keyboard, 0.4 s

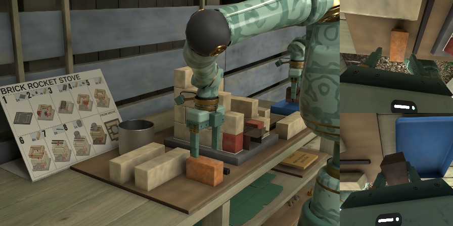R 551 425 1797, -1 100 -1, 44 1 90, 49. L 100 419 1105, 0 100 1, 71 0 70, 76. Base. Camera 528, 0 27 96, 100 0 0

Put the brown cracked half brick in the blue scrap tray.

R> d30 f15 w64 e11 x10 L> d7 f4 s2 q6
